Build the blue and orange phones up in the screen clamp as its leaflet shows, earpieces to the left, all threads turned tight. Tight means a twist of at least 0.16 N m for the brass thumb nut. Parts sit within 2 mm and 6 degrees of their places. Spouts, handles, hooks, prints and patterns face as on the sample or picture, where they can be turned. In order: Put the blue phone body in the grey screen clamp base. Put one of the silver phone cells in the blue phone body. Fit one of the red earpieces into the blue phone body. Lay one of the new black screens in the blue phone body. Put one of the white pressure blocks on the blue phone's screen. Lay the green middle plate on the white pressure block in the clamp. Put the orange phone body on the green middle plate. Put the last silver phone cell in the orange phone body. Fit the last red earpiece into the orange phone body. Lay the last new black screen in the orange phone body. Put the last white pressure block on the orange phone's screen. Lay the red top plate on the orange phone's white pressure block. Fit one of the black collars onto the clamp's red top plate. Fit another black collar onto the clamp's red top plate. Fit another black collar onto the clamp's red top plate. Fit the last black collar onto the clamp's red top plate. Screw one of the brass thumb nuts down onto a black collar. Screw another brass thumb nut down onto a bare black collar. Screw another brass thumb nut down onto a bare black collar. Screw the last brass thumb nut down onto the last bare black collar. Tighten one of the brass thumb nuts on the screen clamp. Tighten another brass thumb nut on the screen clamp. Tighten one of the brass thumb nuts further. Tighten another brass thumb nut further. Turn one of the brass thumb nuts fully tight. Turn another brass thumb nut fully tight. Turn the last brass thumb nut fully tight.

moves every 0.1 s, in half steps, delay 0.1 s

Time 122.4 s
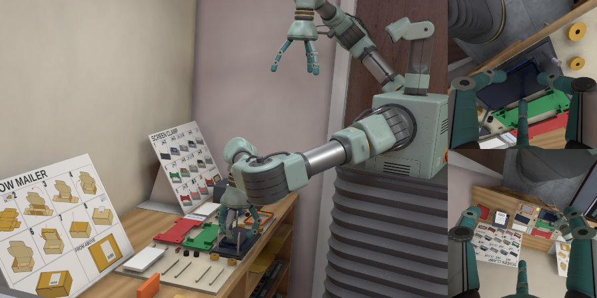C512 R562518658500600500447500415142t500418647i571541647m429541647e610487700 L516634592500600499467499406059t500535640i534482641m466482641e529574523

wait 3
L502498501
L502502501
L502504501
L503504499
L503504499
hold
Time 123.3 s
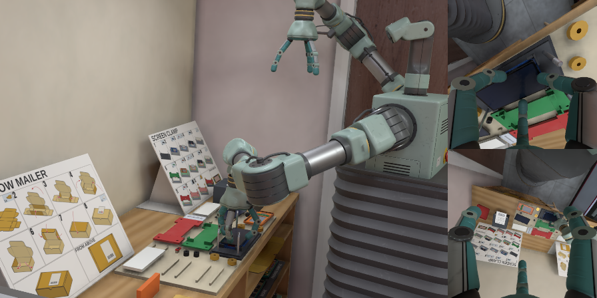C512 R562518658500600500447500415142t500418647i571541647m429541647e610487700 L516635592499600499467499406059t500535640i534482641m466482641e529574523

L504502502
L504500502
hold
hold
L501496498t500501501i497500500m503500500
L502492496t500505504i500498503m500498503
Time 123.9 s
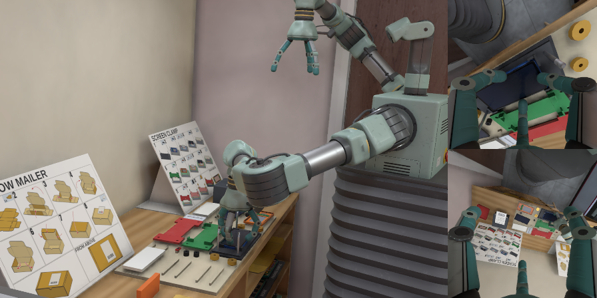C512 R562518658500600500447500415142t500418647i571541647m429541647e610487700 L516636592499600499467499406059t500535640i534482641m466482641e529575523

L502488496t500507505i503497504m497497504
L502486496
hold
hold
hold
